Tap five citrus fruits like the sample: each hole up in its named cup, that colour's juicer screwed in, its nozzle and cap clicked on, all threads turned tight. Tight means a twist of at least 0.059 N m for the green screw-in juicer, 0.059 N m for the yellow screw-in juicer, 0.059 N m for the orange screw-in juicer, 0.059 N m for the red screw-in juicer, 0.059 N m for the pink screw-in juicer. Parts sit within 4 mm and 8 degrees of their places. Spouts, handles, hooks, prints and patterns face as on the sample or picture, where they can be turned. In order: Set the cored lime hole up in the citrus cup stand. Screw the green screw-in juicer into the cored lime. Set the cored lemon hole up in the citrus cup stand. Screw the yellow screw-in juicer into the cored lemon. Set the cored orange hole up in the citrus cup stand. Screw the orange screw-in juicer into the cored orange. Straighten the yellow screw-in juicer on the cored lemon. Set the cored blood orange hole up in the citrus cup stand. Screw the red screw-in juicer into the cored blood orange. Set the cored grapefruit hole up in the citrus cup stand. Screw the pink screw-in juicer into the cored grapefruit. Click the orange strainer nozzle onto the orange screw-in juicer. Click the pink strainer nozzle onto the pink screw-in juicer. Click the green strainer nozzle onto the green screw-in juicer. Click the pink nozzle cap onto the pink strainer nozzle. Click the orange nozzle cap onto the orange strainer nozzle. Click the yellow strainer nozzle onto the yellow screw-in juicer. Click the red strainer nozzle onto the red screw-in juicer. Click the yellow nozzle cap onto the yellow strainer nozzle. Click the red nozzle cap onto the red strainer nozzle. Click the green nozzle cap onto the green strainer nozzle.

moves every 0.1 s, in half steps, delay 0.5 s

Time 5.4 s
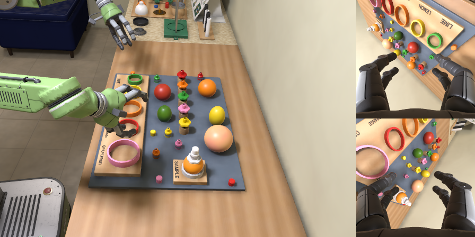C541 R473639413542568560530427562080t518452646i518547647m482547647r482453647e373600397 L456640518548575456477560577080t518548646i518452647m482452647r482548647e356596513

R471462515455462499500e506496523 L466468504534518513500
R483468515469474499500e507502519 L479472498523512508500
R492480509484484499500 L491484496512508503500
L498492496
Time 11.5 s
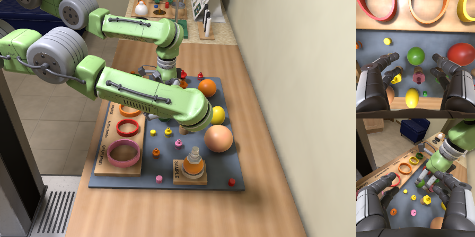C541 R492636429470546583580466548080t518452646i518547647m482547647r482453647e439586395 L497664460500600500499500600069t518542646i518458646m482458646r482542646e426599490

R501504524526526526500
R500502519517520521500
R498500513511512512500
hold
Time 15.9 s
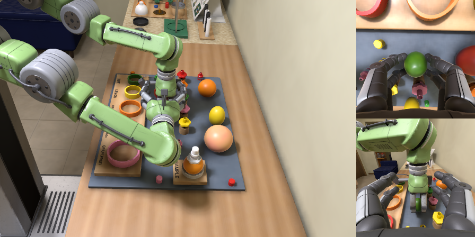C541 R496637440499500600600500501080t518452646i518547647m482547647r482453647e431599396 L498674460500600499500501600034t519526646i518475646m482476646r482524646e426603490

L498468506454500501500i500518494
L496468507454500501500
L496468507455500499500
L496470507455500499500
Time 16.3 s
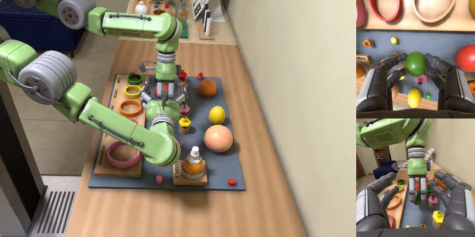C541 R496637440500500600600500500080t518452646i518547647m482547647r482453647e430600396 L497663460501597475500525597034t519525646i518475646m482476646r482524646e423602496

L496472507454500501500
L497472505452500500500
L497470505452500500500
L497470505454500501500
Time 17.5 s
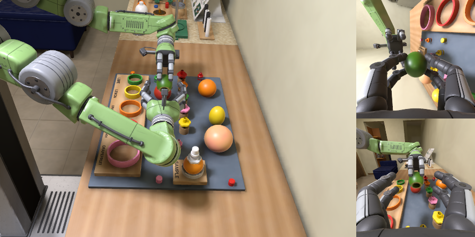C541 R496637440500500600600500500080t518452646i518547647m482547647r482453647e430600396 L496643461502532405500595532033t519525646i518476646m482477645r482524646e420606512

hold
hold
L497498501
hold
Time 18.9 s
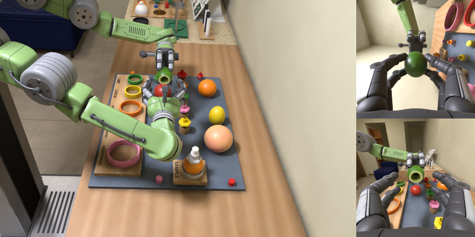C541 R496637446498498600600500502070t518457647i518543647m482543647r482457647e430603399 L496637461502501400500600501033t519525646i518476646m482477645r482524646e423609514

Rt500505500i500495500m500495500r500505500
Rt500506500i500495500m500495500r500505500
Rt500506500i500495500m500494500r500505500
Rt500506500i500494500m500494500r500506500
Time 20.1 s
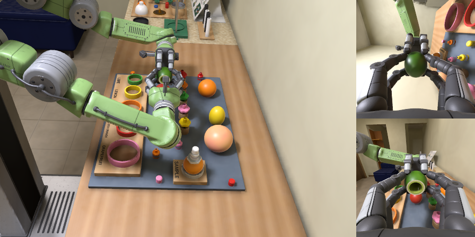C541 R496637457498497600600500502041t518473648i518531648m482530648r482473647e428604403 L496637461502500400500600500033t518525646i518476646m482477646r482524646e423609514

Rr500501499
Ri500492499
Ri500497499m500492499
Rr500502500
Rr500501500
Ri500497499m500492499 Lt500490497i501513496m501512497r501486496
L497498501t500497499i500505499m500504499r500495499
Ri500498499m500491498 Lt500501500i500499500m500499500r500501500
L499498502t500501500i500499500m500499500r500501500
Rm500491498 Lt500502500i500499500m500499500r500502500
Rt500506498i500493498m500491497r500507498 Lt500502500i500498500m500498500r500502500
R497498498t500511497i500485497m500483495r500514496 L498498503t500506500i500494500m500493500r500506500
R492502490493500500500t500516495i500479494m500476492r500521493 L496498521t500510500i500489500m500488500r500511500
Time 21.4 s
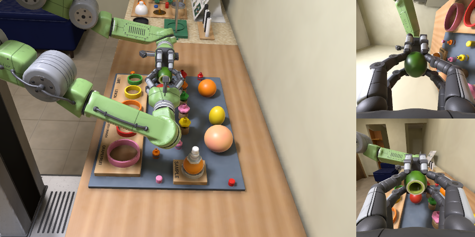C541 R496637457498497600600500502040t518474648i518530647m482528648r482473647e428604403 L496637461502501400500600501034t518526646i518475646m482476646r482524646e423609514

R486508488483500501500t500513496i500485496m500478493r500517495 L496500546503498502500t500507500m500488500r500511500
R476514515467500500500t500510497i500490497m500482494r500514496e453518513 L495500573510494507500i500495500m500494500r500506500e503494514
R468516546455500499500m500482494 L493500591519490510500m500499500r500501500e483486530
R464518565451500499500i500489497 L490500599528484516500
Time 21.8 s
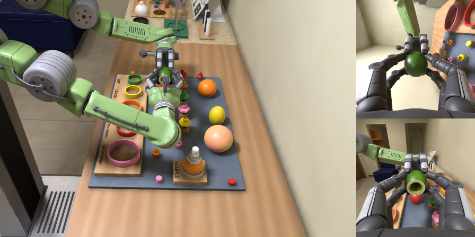C541 R496637457498497600600500502038t518475647i518529647m482527648r482473647e428604404 L496637462502500400500600500039t518529646i518473646m482474646r482527646e423609514

R464518570451500499500m500481494r500514496e450498532 L491498597535480520500e483492515
R465522568450500500500 L492504593538478522500
R467518565451500499500 L496500590541476522500
R467520565451500499500 L496502590540476524500
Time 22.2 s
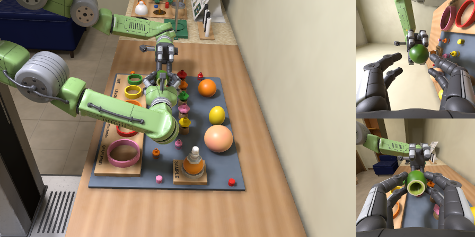C541 R493640458498513599600500502031t519478647i518525646m482525647r482476646e423606404 L496637472504505400497600505057t518537646i518463646m482462646r482538646e422609517

R466522566451500499500 L495502588540478524500
R466520566451500499500 L495502588540478524500
R465522568451502499500 L494500589540478524500
R465522568450502500500 L494500589540478524500
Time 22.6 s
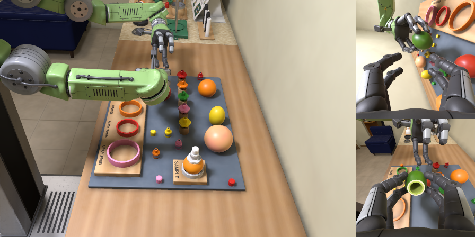C541 R486645472498548588600501502031t519478647i518525646m482525647r482476646e412606411 L495638493516531406480594527057t518537646i518463646m482463646r482537646e416607522

R467522569448500499500e511488531 L495502588541478522500e508468513
R468522567451500499500e527476568 L496502586541478522500e506480506
R467522569451500499500e531468580 L496502586540478524500
R468522567451500499500 L496504586540478524500
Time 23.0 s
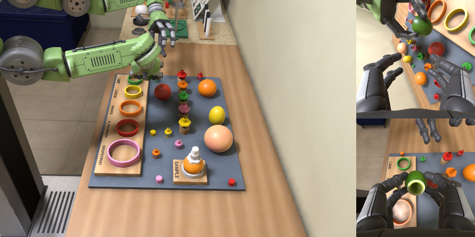C541 R479651485498575566600501502031t519478647i518525646m482525647r482476646e407603417 L494640512523558422459578547057t518537646i518463646m482463646r482537646e412603524

R467522565452500500500t500511496r500515495 L498502587540478524500
R472516553462500499500i500488497 L496504586540478524500
R479510539472500499500m500480493r500516495e517476569 L496504586541478522500
R488504518486500500500t499511496e511492538 L497504582539480521500e531486511
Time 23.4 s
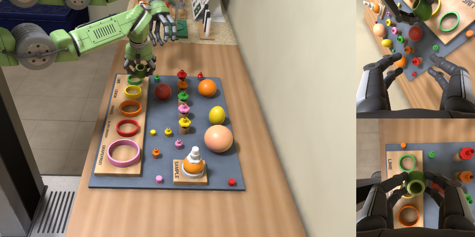C541 R472656499499594535600500501031t519478647i518525646m482525647r482476646e411599428 L493641532522581445439555557057t518537646i518463646m482463646r482537646e413598526

R493500503496500499500t499512496i500487496m500479493 L497502574537480520500e531484511
Rr501517495e502500501 L498498558531484518500e529488510
Ri501486496 L497502541523490513500
Rm501478492r501517494 L498500521513494506500
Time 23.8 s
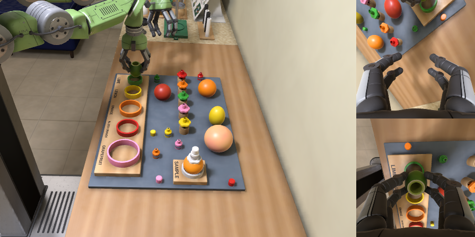C541 R467661511500600504600500501031t519478646i518525646m482525647r482476646e417592447 L493643552513595472423527557057t518537646i518463646m482463646r482537646e418595529

Ri501485496r501518494
Rt500513496m501477492
Rt500513495i501485495 L497498498
Rt500514495m501476491
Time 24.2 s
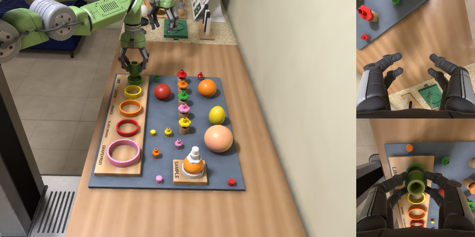C541 R466662513500600499600500501031t518478646i518525646m482525647r482476646e418591452 L492644566503600494414505551057t518537646i518463646m482463646r482537646e424593532

hold
hold
Ri501485495m501477492r501519493
hold
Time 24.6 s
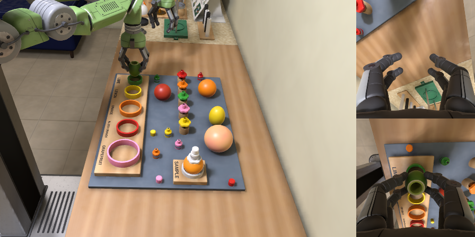C541 R466662513500600500600500501031t518478646i518525646m482525647r482476646e418591452 L492644569500600500413500549057t518537646i518463646m482463646r482537646e425593532

R499496494 L499498494
L497498493
R497498493
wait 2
R497516501503500499500 Lt500498500i500502500m500502500r500498500
R496534502507500500500 L498496499t500497500i500505500m500505500r500495500
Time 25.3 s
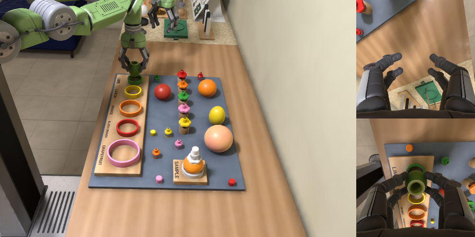C541 R466662513500600500600500501030t519478646i518524646m482525647r482476646e418591452 L492644569500600500413500549057t518537646i518463646m482463646r482537646e425593532

R496540499506500499500 L498498499t500498500i500502500m500502500r500498500
R497530498 Lt500496500i500506500m500506500r500494500
R497516498 Lt500500501i500499500m500499500r500501500
R498504499 Lr500501500
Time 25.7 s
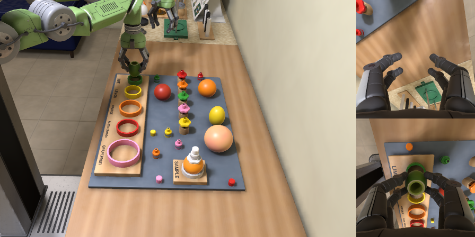C541 R466662512500600500600500501030t519478646i518524646m482525647r482476646e418591452 L492644569500600500413500549057t518537646i518463646m482463646r482537646e425593532

Lt500502500
hold
Rt500510497i501488497m501483495r501514496
R497500498t500503499i500496499m500494499r500505499
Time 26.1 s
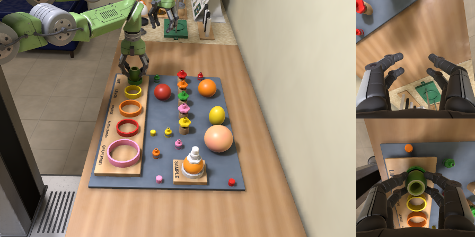C541 R465669512500600502600500501030t519478646i518524646m482525647r482476646e417595451 L492644569500600500413500549051t518534646i518467646m482466646r482534646e425593532

R497498498t500499500i500501500m500501500r500499500 L497496498
Rt500499500i500501500m500501500r500499500
Rt500499500i500501500m500501500r500499500
Rt500498500i500502500m500501500r500498500
R498496496t500493500i500506500m500505500r500495500 L500498493
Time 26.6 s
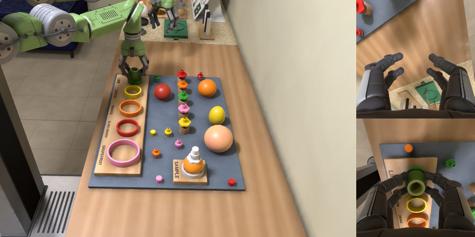C541 R466669513501600503600499501031t519478646i518524646m482525647r482476646e417595451 L492644569500600500413500549053t518535646i518465646m482465646r482534646e425593532

R498476496503500499500t500486500i500513500m500511499r500487500 L505504474500492500500
R498458492508500498500t500483500i500516500m500516499r500484500 L510510449500484500500
R497452479522500500500t500483500i500518500m500517499r500482500 L515516422500474500500
R495464463536502500500t500484500i500518500m500517500r500482500 L521518402500468500500
R495478456543502500500t500484500i500517500m500516500r500483500 L524520391500464500500
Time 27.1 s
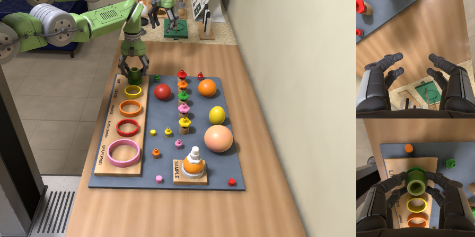C541 R465669513501600503600499501036t519475647i518527646m482528647r482474646e417595451 L492644569500600500413500549053t518535646i518465646m482465646r482534646e425593532

R495492453546502499500i500510500r500489500 L523520388500464500500
R495500456546502499500 L524520391498462499500
R494502458546502499500 L525522392498462499500
R496502459546502499500 L524522394498464499500
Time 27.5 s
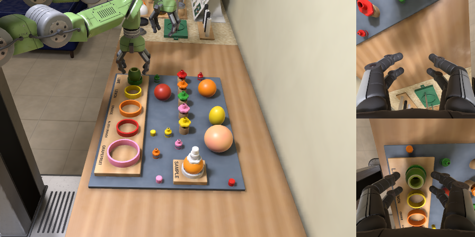C541 R465664512501600507600499501064t519460647i518540646m482540647r482461647e415595446 L494646563500600500409500542053t518535646i518465646m482465646r482534646e425593528

R496504459547502497500 L525522392500464500500
R494504458547502497500 L525522392500462500500
R494504458547502497500e473516475 L525520389499462497500e524502460
R497504457548502500500e485502486 L524520391499464497500e524502460
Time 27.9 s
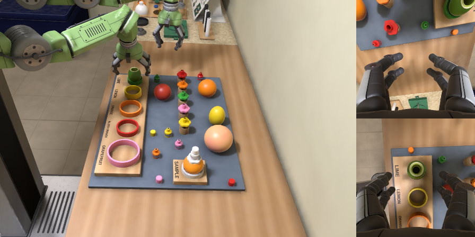C541 R465660503502591540600498499100t519442647i518558647m482557647r482443647e405602427 L500651537499600500401499514053t518535646i518465646m482465646r482534646e425594519

R494504458548504500500 L524522391498464499500
R493504460547504497500 L524520398498464499500
R494506462547502497500 L521520406498466499500
R496504462547502497500e501516498 L518514426498474499500e526498467
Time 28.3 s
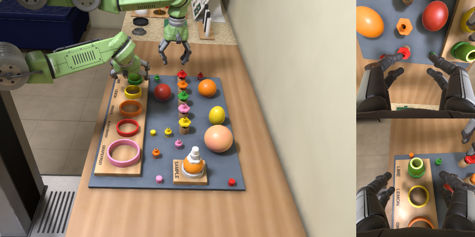C541 R464660497503576565600498497100t519442647i518558647m482558647r482442647e395608415 L505655518499600500400499490053t518535646i518465646m482465646r482534646e429592511

R495504463544502498500e507504500 L511510447498482499500e518508476
R495504468539502499500e512500500 L505502474e508510488
R495500478530502498500
R498498489517500499500
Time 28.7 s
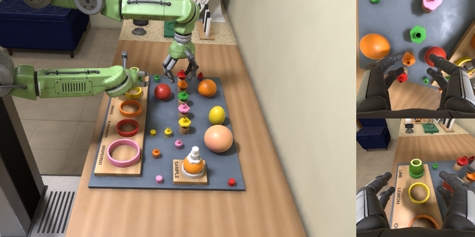C541 R464660488505547588600499495100t519442647i518558647m482558647r482442647e389610411 L511661493499600500408499462053t518535646i518465646m482465646r482534646e435591502

L496500502500500500500
hold
hold
hold
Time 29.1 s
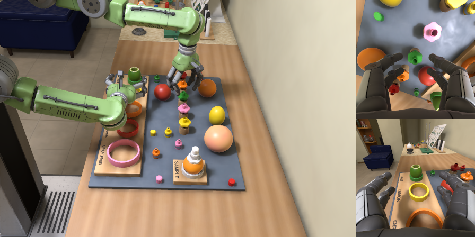C541 R463660481507521598600500493100t519442647i518558647m482558647r482442647e390613410 L514663481499600500414499449053t518535646i518465646m482465646r482534646e439592497

hold
hold
hold
hold
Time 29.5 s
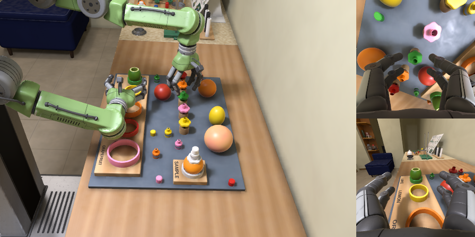C541 R463659479508510599600500492100t519442647i518558647m482558647r482442647e392614410 L514663481500600500414500449053t518535646i518465646m482465646r482534646e439592497

R498500503 L498498503
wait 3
L497516501t500495500i500505500m500505500r500495500
L498532499
L498536499t500495500
L500528500t500495500i500505500m500505500r500495500
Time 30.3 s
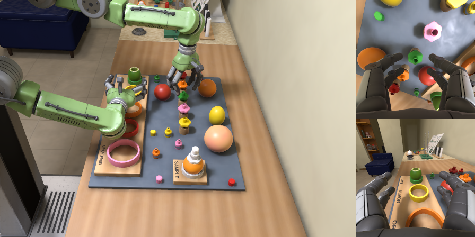C541 R463660479507510599600500492100t519442647i518558647m482558647r482442647e392614410 L514663482500600500414500449053t518535646i518465646m482465646r482534646e439592497

L497518501t500495500i500505500m500504500r500495500
Lt500495500m500504500r500495500
Lt500495500i500504500m500504500r500495500
Lt500495500i500504500m500504500r500495500
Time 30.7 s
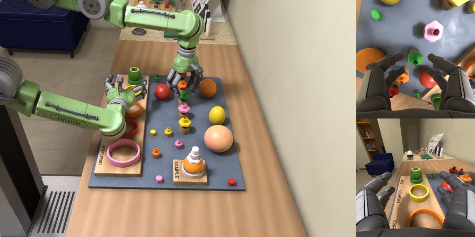C541 R463660479508510599600500492100t519442647i518558647m482558647r482442647e392614410 L514667482499600500414499449047t518531646i518468646m482468646r482531646e439593497

Lt500495500i500504500m500504500r500495500
Lt500496500i500504500m500504500r500495500
Lt500496500i500504500m500504500r500495500
Lt500496500i500504500m500504500r500495500
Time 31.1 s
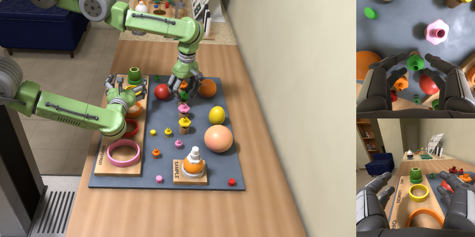C541 R463660479507510599600500492100t519442647i518558647m482558647r482442647e392614410 L514671482499600500414499449036t518526646i518474646m482473646r482526646e440594497

Lt500498500i500504500m500504500r500495500
Lt500498499i500503499m500503499r500497499
Lt500494498i500509497m500508497r500492497
Lt500490496i500514495m500514495r500487494
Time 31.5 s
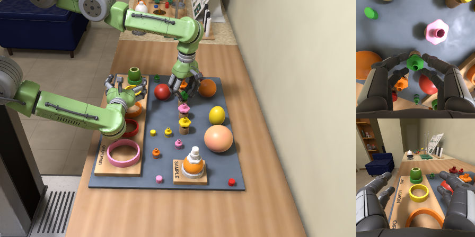C541 R463660479507510599600500492100t519442647i518558647m482558647r482442647e392614410 L514671482500600500414500449026t518520646i518478646m482477646r482520646e440595497

Li500514495m500514495r500486494
hold
hold
L497478501t500490496i500516494m500516494r500485494
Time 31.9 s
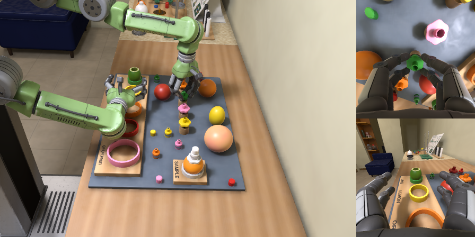C541 R463660479507510599600500492100t519442647i518558647m482558647r482442647e392614410 L514671482500600500414500449022t518518647i518480647m482479647r482518647e440594497

R497500498 L497454501t500489496i500517494m500517494r500484494
L497428501
L489416505500494500500m500516494
L460432524500472500500t500490496i500515494m500514495
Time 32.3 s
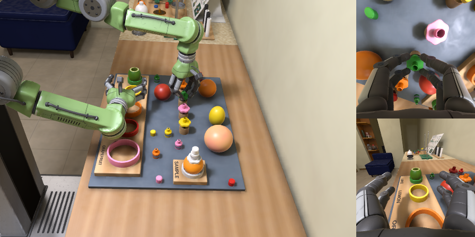C541 R463660479507510599600500492100t519442647i518558647m482558647r482442647e392614410 L514671482500600500414500449018t518516646i518481646m482481646r482516646e440595497

L430462545500448500500t500491496i500514494m500513495r500486494
L409482558500432500500i500513495r500487495
L403486563499428502500t499492497m500512496e410516532
Re502500501 L403490563499428502500r500486495e412530528
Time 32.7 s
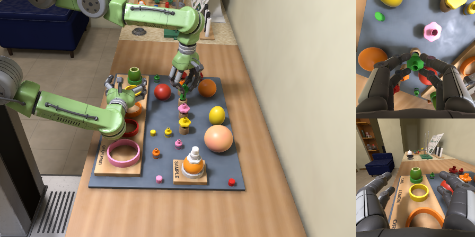C541 R463660479507510599600500492100t519442647i518558647m482558647r482442647e392614410 L514663482500600500414500449017t519516646i518482646m482482646r482516646e439592497

R499498504e502498501 L406492560501428503500t499491496i500514494m500514495r500485494e414534525
R502504525 L406492560501428503500
R505510551 L408490559501430503500
R504516577 L414492554501436503500
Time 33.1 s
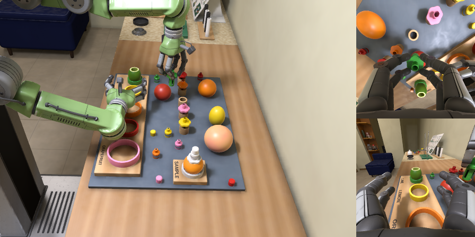C541 R463660479507510599600500493100t519442647i518558647m482558647r482442647e392614410 L500652490501600500439501421017t519516646i518482646m482482646r482516646e425591501

R504520596 L425494549501442503500t500490496i500516494m500516494r500484493
R506520604 L441496538501456503500t500489496i500517494r500483493
R507518598 L459496526501470503500i500517493m500517493
R506516578 L478498512501484503500
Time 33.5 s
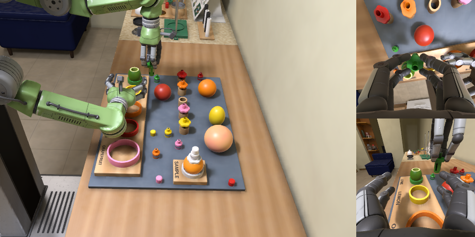C541 R463660483507510599600500493100t519442647i518558647m482558647r482442647e393614411 L481650503502600500485500401017t518516646i518482646m482482646r482516646e406596507

R504510553 L491500503
R500506526 Lt499490496i501516494m501515494
hold
Li501515494r501484494
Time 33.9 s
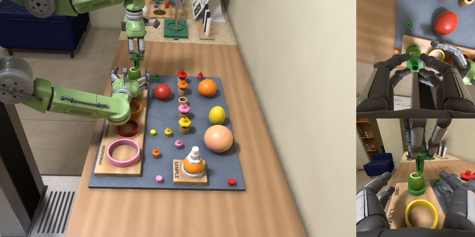C541 R465664502507510599600500493100t519442647i518558647m482558647r482442647e399617415 L467649512501600500521500402017t519515646i518482646m482482646r482516646e392599509

hold
hold
hold
R501498498 L500500500
